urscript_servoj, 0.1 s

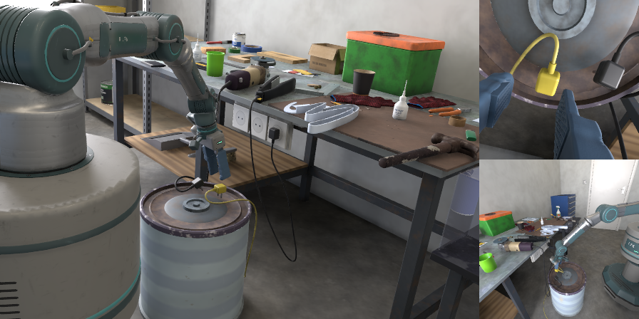R joints 13 87 44 -14 38 45, 767 -206 470, 15 -19 -97, 74 68 -2, 50. Torso joints 24. Camera -656 -370 1078, 93 6 -37, 9 -99 7
servoj([0.2243, 1.5175, 0.7746, -0.2428, 0.6681, 0.7793])
rq_move(114)
set_torso([0.024])

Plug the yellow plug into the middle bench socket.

servoj([0.2360, 1.5798, 0.6975, -0.2146, 0.6667, 0.7394])
